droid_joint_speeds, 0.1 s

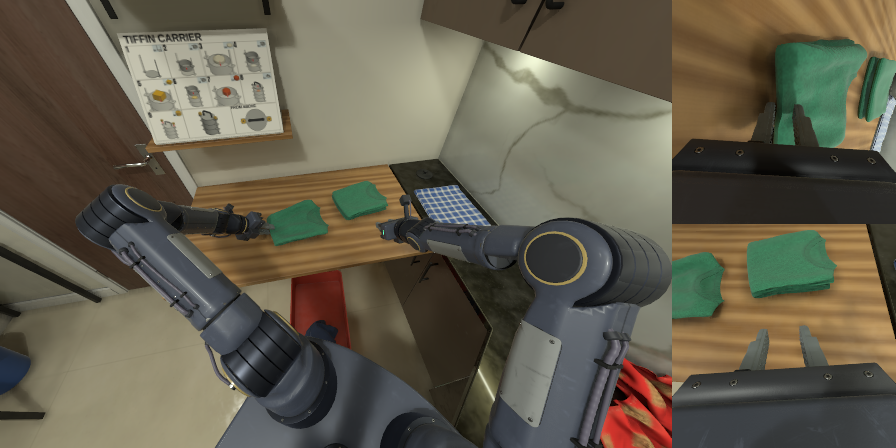R joints -30 53 -4 93 -46 -5 23, 571 136 136, 53 56 -64, 73 -68 0, 37. L joints 80 40 27 92 31 32 -38, 417 551 29, 64 -20 -74, 58 -49 65, 22. Torso joints 548. Base. Head 29 49. Camera 41 40 719, 58 32 -75, 48 -88 0

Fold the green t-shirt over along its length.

[0.00, 0.00, 0.00, 0.00, 0.00, 0.00, 0.00, 0.66, 0.06, -0.09, -0.07, -0.05, -0.06, 0.13, 0.01, 0.80, 0.000, 0.000, 0.000, 0.00, 0.00, 0.00]
